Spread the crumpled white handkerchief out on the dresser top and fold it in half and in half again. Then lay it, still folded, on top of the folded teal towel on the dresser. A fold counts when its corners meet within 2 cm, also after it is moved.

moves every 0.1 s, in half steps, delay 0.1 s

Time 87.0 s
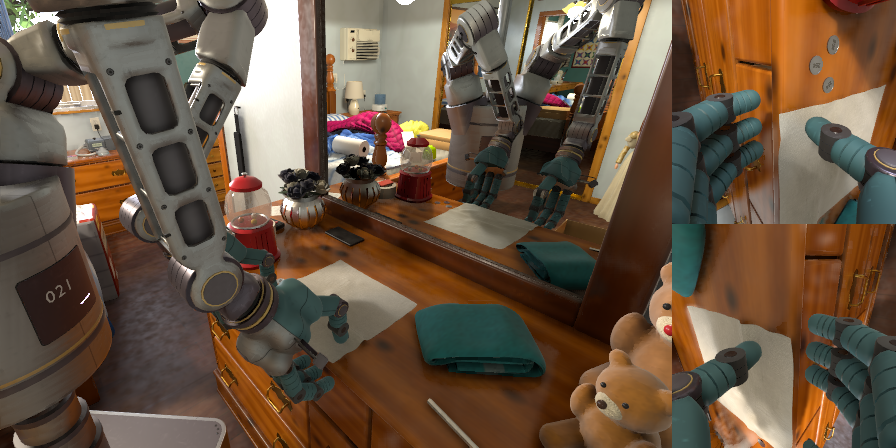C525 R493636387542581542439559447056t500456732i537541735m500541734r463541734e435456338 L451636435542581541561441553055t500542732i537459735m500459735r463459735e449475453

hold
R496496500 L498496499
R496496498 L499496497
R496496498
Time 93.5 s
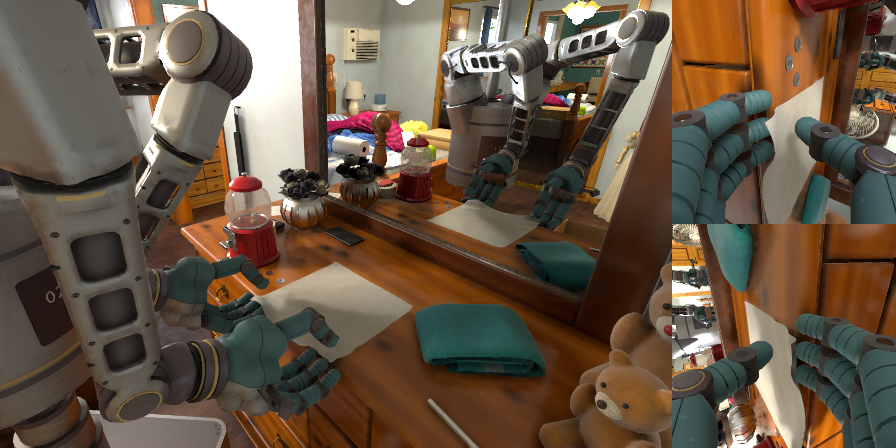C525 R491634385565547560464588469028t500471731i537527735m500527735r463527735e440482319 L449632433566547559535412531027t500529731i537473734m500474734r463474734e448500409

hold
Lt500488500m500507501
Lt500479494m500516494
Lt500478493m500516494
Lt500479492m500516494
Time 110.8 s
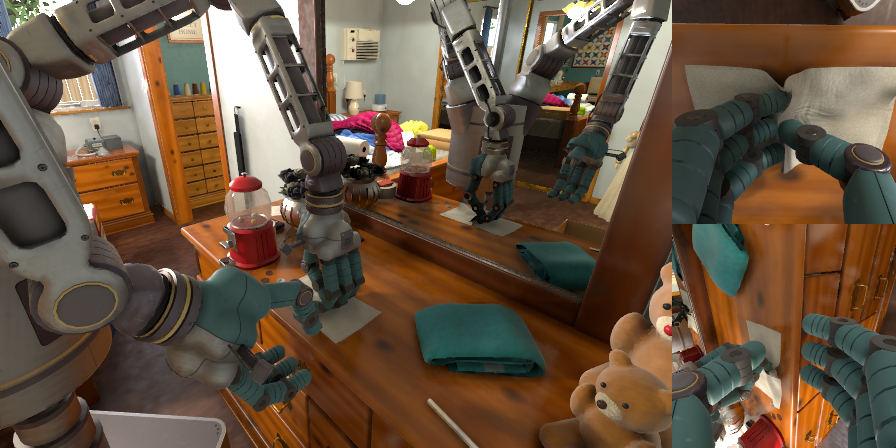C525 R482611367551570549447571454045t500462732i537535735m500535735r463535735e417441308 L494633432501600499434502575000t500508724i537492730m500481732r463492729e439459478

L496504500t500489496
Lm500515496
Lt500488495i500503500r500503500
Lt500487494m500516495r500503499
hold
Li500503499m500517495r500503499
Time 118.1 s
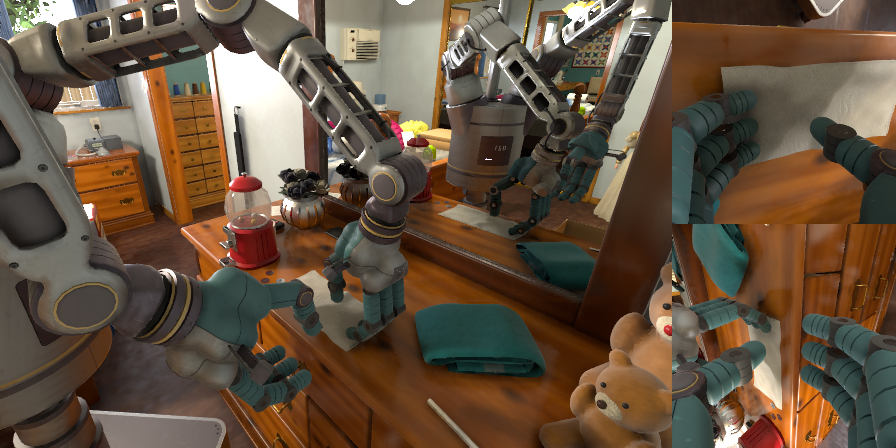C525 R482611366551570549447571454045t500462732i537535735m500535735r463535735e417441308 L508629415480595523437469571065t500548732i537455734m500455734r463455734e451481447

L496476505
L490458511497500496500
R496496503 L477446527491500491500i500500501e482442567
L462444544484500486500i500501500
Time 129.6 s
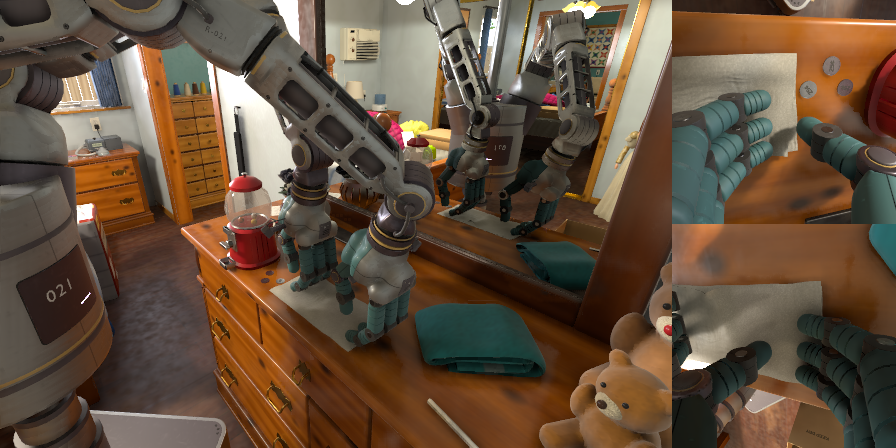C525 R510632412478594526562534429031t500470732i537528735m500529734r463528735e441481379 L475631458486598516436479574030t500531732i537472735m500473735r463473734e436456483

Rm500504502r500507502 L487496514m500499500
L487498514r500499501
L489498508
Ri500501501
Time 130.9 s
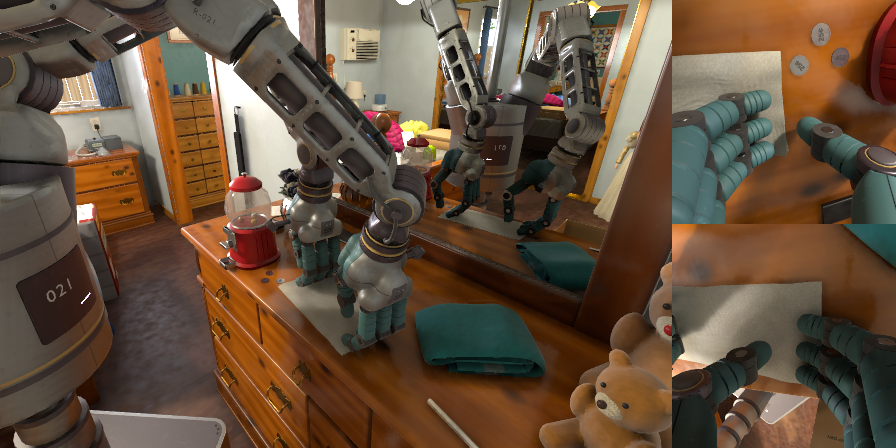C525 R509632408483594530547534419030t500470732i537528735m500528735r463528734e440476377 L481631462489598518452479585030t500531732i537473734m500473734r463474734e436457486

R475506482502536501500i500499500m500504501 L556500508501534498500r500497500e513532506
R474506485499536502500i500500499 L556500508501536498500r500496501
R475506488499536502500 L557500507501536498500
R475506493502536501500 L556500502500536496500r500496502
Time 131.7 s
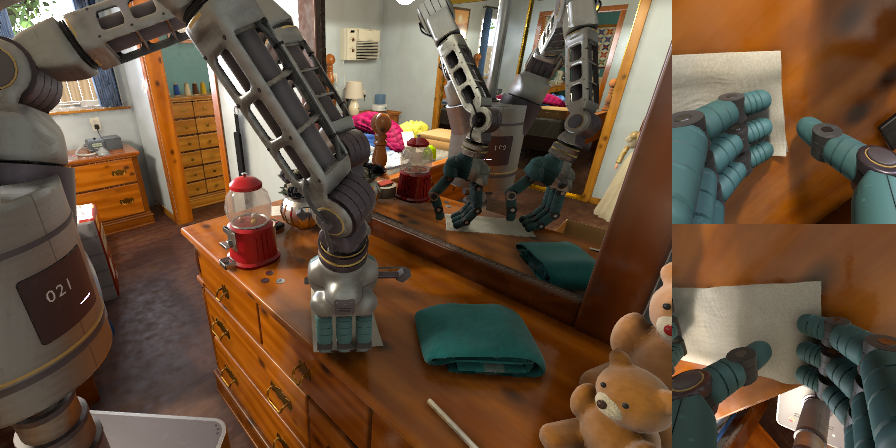C525 R501632404501594534499534406030t500470732i537528734m500528734r463528734e435460372 L506631465499598521502479598030t500531732i537472735m500473734r463474734e439466487

R469506505502538501500r500506502 L552502489500536496500m500498501
R468506507502538501500 L549502485500536496500
R467506509502536501500r500505503 L547502480501536498500
R468504512500536500500e493488501 L546502477501536498500r500494502
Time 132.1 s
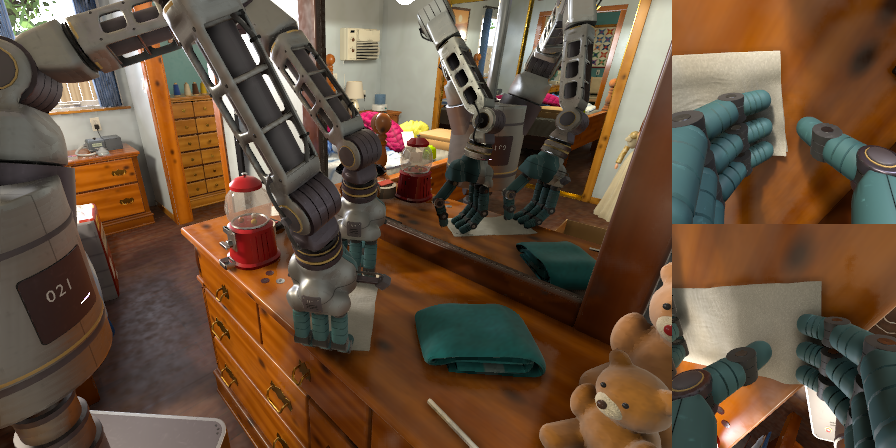C525 R496632406510594533474535410030t500470732i537528734m500528734r463528734e432454371 L517631463505598520528480594030t500531732i537472734m500473735r463473734e441470487

R467504513500536500500 L543502474501536498500
R466506515502536501500 L540502472499536497500
R468506516502538501500 L539502468500536496500e511530494
R471506515502536501500m500503501 L534504465502536496500m500497500r500494502
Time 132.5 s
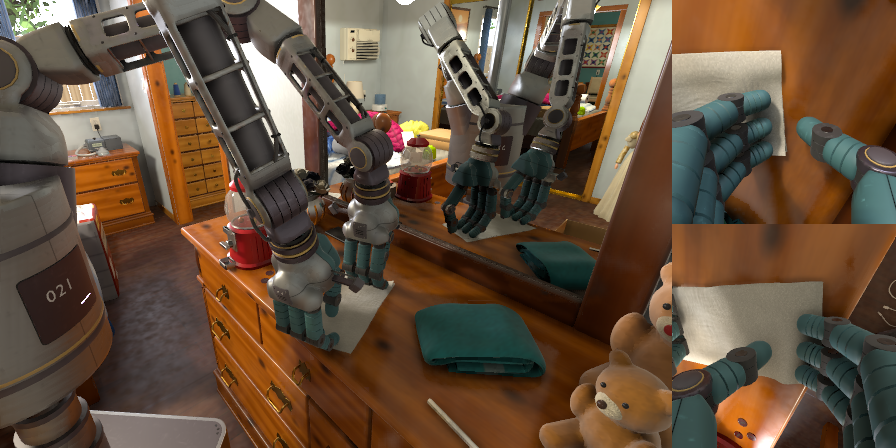C525 R491632409519594529450535420031t500470732i537528734m500528734r463527735e430449369 L527631458510598517552480583030t500531732i537472734m500472735r463473734e443475486

R471508515501530503500m500503502 L527504466501532498500
R477506511502526501500m500503502r500507502 L521502470501524498500
R480504510500522500500 L516502475499520497500m500498501r500494503
R487502509503522499500i500501501r500509503e525550395 L515504474499520497500
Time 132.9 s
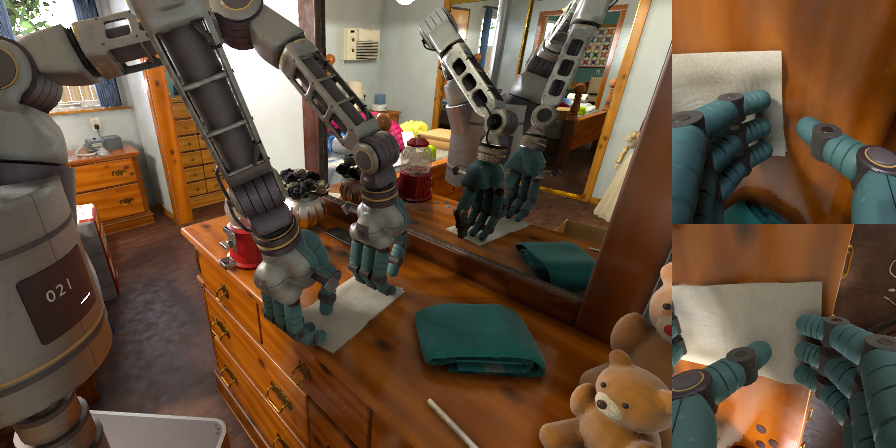C525 R486633412524594524435533432028t500470732i537527734m500526734r463526734e432450356 L533631452513598515569480570031t500531732i537472734m500471734r463472734e444478484

R488502512503520499500m500505502e520542434 L513504477501520498500m500499501
R489504508503514499500r500508502e513532462 L508504484501514498500
R493504506m500505501r500508502e509522480 L502504490500506500500i500501500m500499501
Rm500504501e508516488 L498504495r500494502
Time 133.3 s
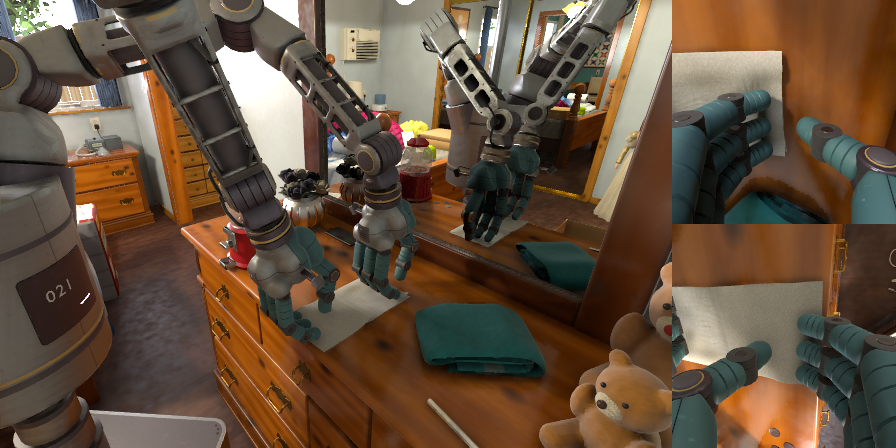C525 R485632414527594521427534441030t500470732i537528735m500528735r463528735e435455342 L536631448516598513576480561031t500531732i537472734m500472735r463473735e445480484

hold
Rr500506502 Lm500499501
Rm500503501r500505502 Li500499500r500493502
hold
R495498497501500498500t500495500i500505500m500509501r500510502 L497494496t500505500i500494500m500493500r500487501
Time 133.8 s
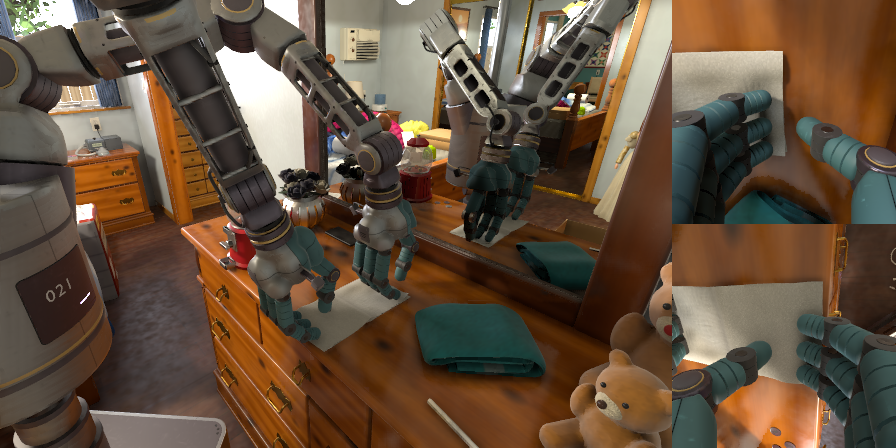C525 R485632414527594521427534441031t500470732i537528735m500528735r463529735e435456341 L536631448516598512576480561030t500531732i537473734m500472735r463473735e445480484

R495480496504498495500t500489500i500510500m500516500r500517501 L497476496t500511500i500489500m500485500r500480501
R491468487506496492500t500488500i500512500m500519499r500521500e492496447 L496456498t500516500i500484500m500480499r500474500
R481462474510494489500t500491500m500510499r500512499e487502414 L491434500t500518500i500482500m500483500r500481499
R472472465513496486500m500500499r500499499e489524387 L478432510501500503500t500519500i500482500m500485500r500488499
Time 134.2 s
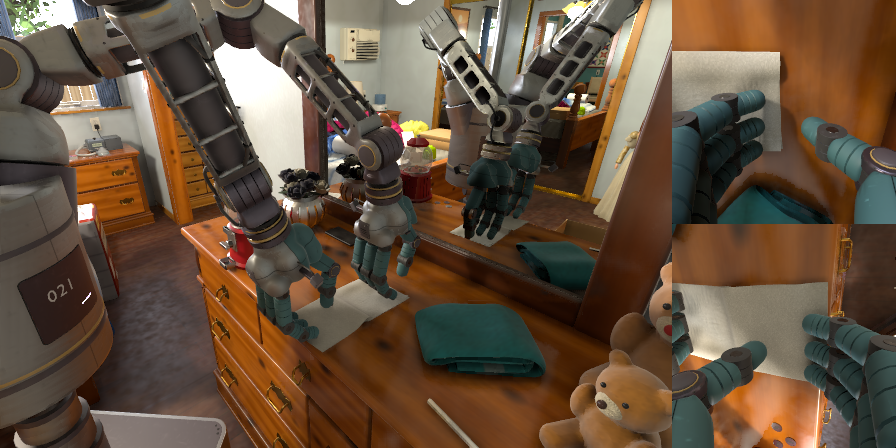C525 R485629413529593524429537441052t500461732i537536735m500542735r463544736e434454336 L536627448516598513576480561052t500540732i537463734m500460735r463454736e444477485

R469494461514498484500m500495500r500493499e494552371 L463448522500498504500t500519500i500482500m500485500r500491499
R470512464517498483500e495576374 L453466533497498505500t500519500i500482500m500483500r500489500
R481528475515500487500e500588396 L439476544496498509500t500515500i500486500m500486500r500490500
R492544489511500490500e509596429 L425478556497496512500
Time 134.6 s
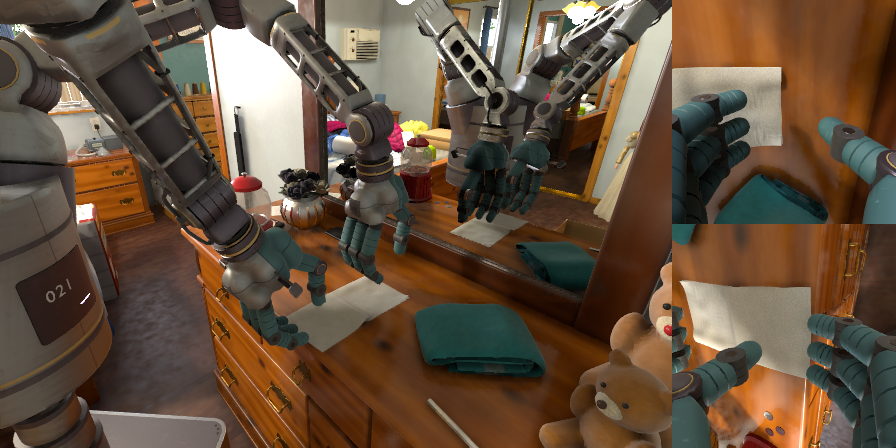C525 R479628406539586533436551443056t500457732i537541735m500541735r463542735e432467307 L527615454514598512576481562098t500564732i537438735m500438735r463437735e436465493

R500550500e514590460 L415480558497496512500
R501548503504500497500e513576477 L409484552496496514500m500499500
R502538501e511556492 L405484537496496514500
R498532499e509544495 L400486519496496514500
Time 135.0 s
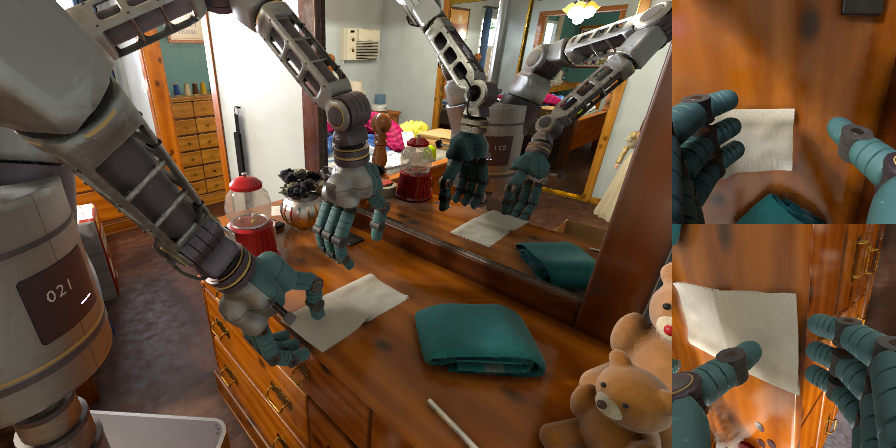C525 R480638406542583537438556445056t500457732i537541735m500541735r463541735e434482302 L509612465507599510576488564109t500570732i537433734m500432735r463433735e427455503

R494520495e504530495 L398490496497498512500
R488508488e499516488 L399494475495498511500
R480502482e495508487 L402496459496498509500
R478500481e494506489 L409498449498498508500
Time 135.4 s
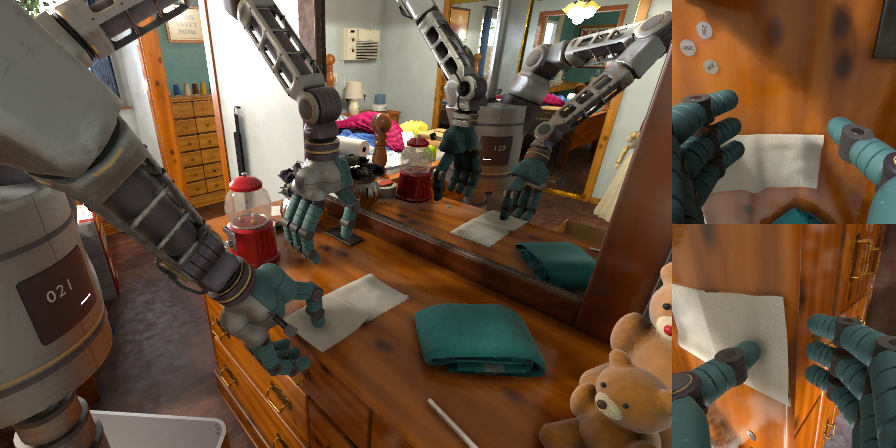C525 R479642406542583537438556445058t500455732i537541735m500541735r463541735e434485300 L490611464502600507576494565110t500570732i537433734m500432735r463433735e421449506

R478500481e494504489 L413500441498500510500
R480500482t500503500e494504489 L418500444
R480500482e494502489 L432500452497500507500
R479500484e495502491 L447500466
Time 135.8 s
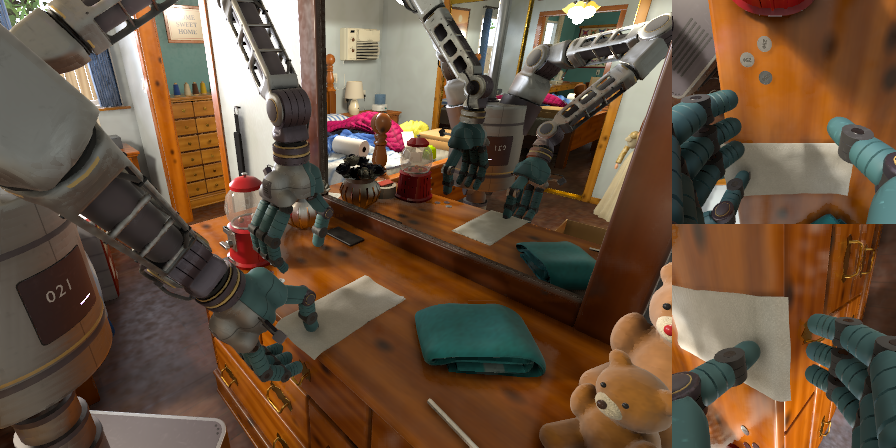C525 R475642403543583537438557445058t500455732i537541735m500541735r463541735e432486296 L472611453499600506575497566110t500570732i537433734m500432735r463433735e419443503

R484500488t500504499e497504496 L469498481
Re501502503
Rt500504499
Rt500504499
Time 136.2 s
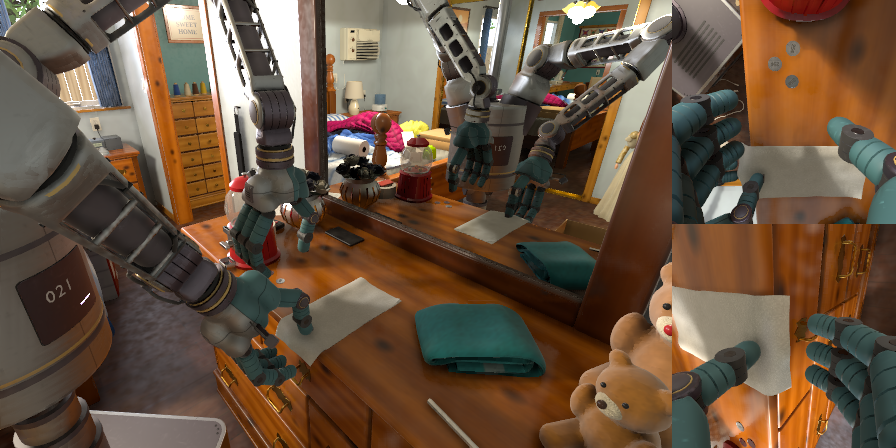C525 R473642400543582537438557446057t500455732i537541735m500541735r463541735e431487293 L464611448497600505575499566110t500570732i537433734m500432735r463433735e419442501

hold
Rt500504499
R496502498501500498500
R498502499506500492500
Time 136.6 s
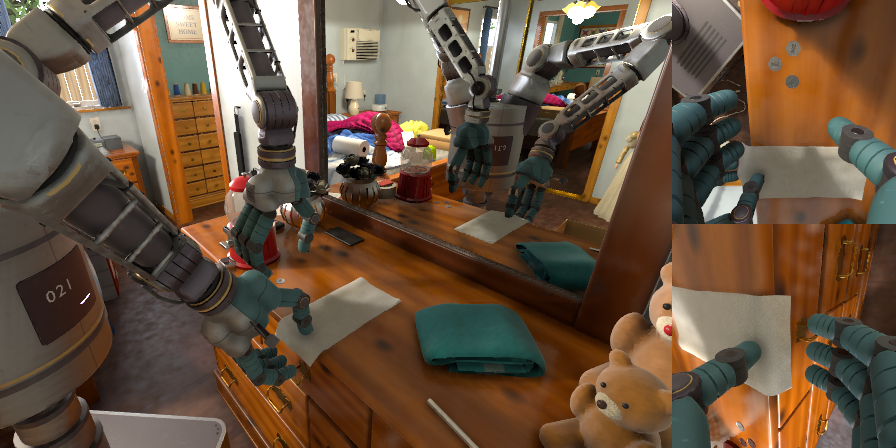C525 R473642401543582537438557446056t500456732i537541735m500541735r463541735e431487293 L465612448496600505575500566110t500570732i537433734m500432735r463433735e419443502

R500502500513500486500
R499504497517500482500 L497496496
R497506496522500477500t500502500e444624407 Le505504498
R500506500523500475500t500501500
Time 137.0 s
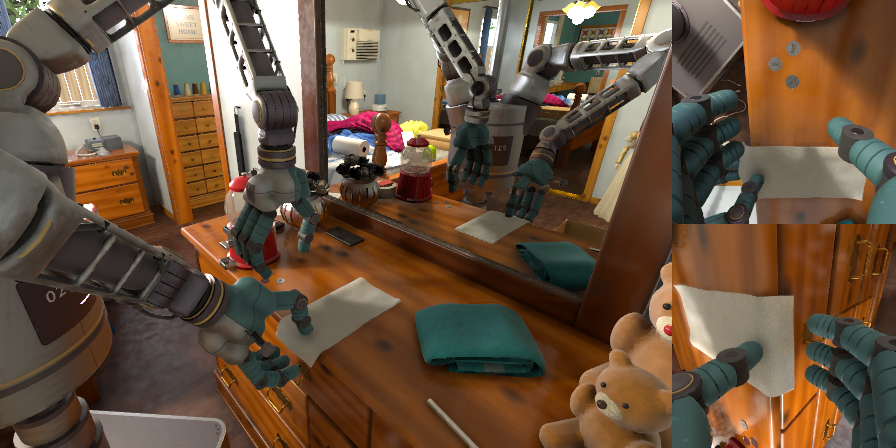C525 R474642401551574544445568451054t500459731i537541735m500541735r463541735e423506278 L465611448496600504575500566110t500570732i537433734m500432735r463433735e419443502

R501506503520500476500t500499501
R506504507516500481500t500498501
R511502510513500486500t500497501
R514500513t500498500 L499498502
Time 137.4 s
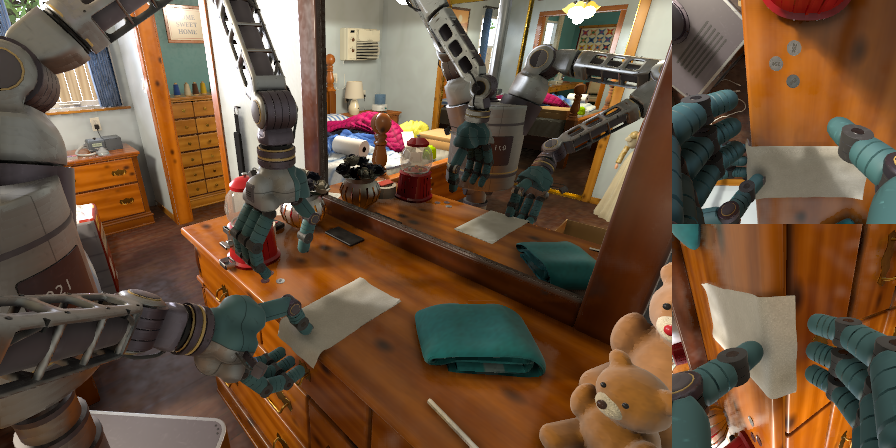C525 R475643402560561552455580460054t500458732i537541735m500541735r463541735e414523268 L464611448496600505575500566110t500570732i537433734m500432735r463433735e419443502

R512496512
hold
R499496502
hold
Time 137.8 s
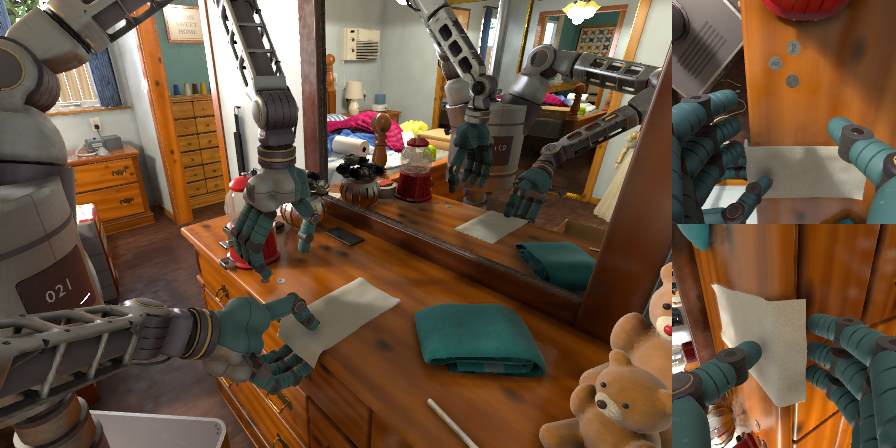C525 R478643405562557554457582462056t500457732i537541735m500541735r463541735e413528268 L465612448496600505575500566110t500570732i537433734m500432735r463433735e419443502

L496496498
R497496501t500503500i500496500m500497500r500497500
R496490498t500509500i500491500m500491500r500491500
R495482497t500512500i500488500m500488500r500488500
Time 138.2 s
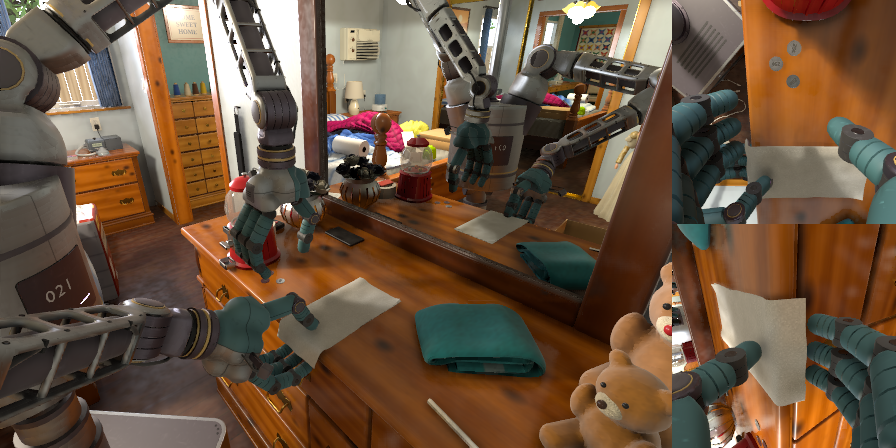C525 R478643405562557554457582462055t500457732i537540735m500540735r463541735e413528268 L464611448496600505575500566110t500570732i537433734m500432735r463433735e419443502

R494478495t500512500i500487500m500488500r500488500
R492478494t500512500i500488500m500488500r500488500
R490478493t500501500i500499500m500499500r500499500
R490478493t500505499i500497499m500497499r500497499
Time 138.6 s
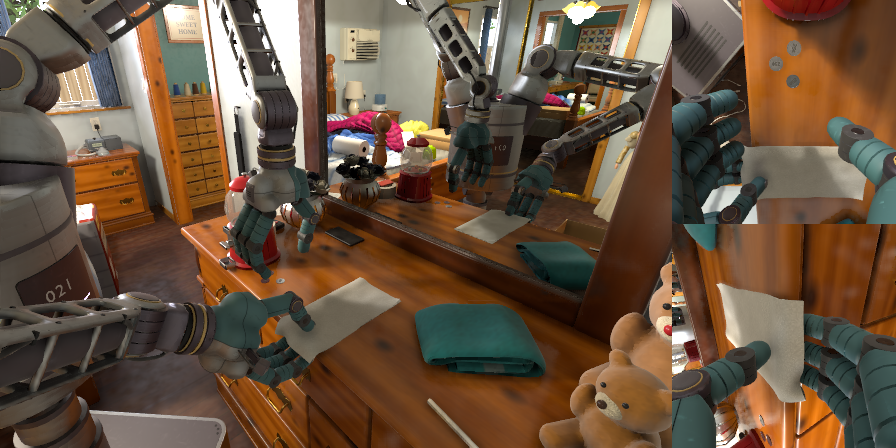C525 R477640404562557554457582462028t500470732i537526735m500527735r463527735e412524266 L465611448496600505575500566110t500570732i537433734m500432735r463433735e419443502

R488478492t500504500i500497500m500496500r500496500
R488478492t500503500i500497500m500498500r500498500
R492478494t500505498i500497499m500497499r500497499
R495480496t500499500i500499500m500499500r500500501
